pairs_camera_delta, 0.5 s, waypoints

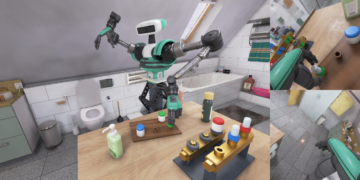R -212 -309 897, 7 94 34, -88 21 -41, 96, tips 15 -12 123, 21 106 124, 4 106 125, -13 107 122, -28 104 102. L 200 168 703, 6 94 34, 13 -34 93, 42, tips 15 -19 124, 23 -75 125, 6 -75 125, -10 -40 66, -22 -39 59. Base. Camera 1393, -7 -94 -34

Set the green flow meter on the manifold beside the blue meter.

L: position x=+2 y=+22 z=+9 rotation rx=-0.1 ry=+0.0 rz=+0.0 grip=-17 thumb thumb_x=+0 thumb_y=-7 thumb_z=+0 index index_x=+0 index_y=+11 index_z=+0 middle middle_x=+0 middle_y=+10 middle_z=+0 ring ring_x=+0 ring_y=+0 ring_z=+0 little little_x=+0 little_y=+0 little_z=+0 | base forward=+0 left=+0 turn_left=+0.0
